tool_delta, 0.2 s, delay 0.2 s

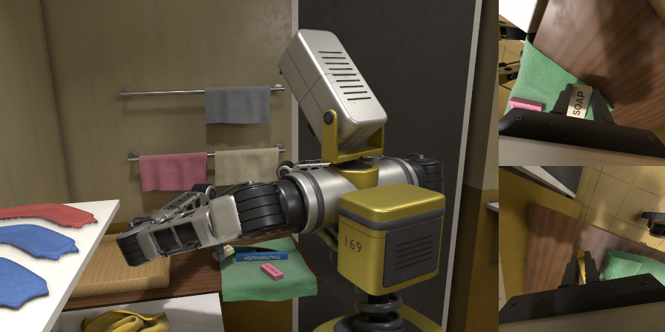R 103 510 1242, -9 99 9, 67 13 -73, 11. L -115 518 1021, 15 98 9, -55 0 83, 35. Base. Camera 571, -1 23 97, 100 3 0

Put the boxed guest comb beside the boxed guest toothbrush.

R475545474494502529496 L500501498500500501494 B500500500
